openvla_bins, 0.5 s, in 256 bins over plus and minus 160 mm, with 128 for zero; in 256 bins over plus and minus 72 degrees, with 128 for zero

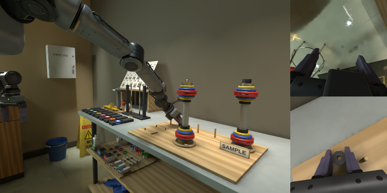R 231 165 995, 65 68 32, 34 11 -93, 31. L -659 117 800, -1 99 12, 99 3 -15, 94. Base. Camera 309, 1 -99 -12

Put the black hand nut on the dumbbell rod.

129 116 126 128 128 128 0 128 117 127 128 128 128 255 128 128 128
